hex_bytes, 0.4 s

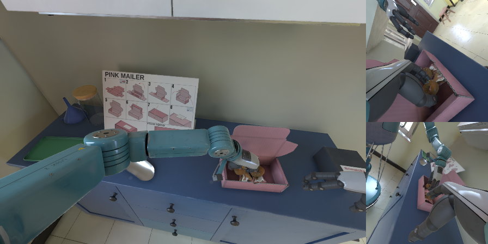R 405 442 161, -9 99 6, -86 -11 50, 96, tips 15 -12 123, 21 106 124, 4 106 125. L 212 514 287, 6 97 25, -100 4 8, 43, tips 15 -17 125, 21 -75 125, 4 -75 126. Base. Head 10 44. Camera 1362, 0 69 72, 100 0 0

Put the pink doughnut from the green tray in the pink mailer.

800800800800800800000800800800800800800800800800820809850800800800931800800800800800800800800800800800800800800
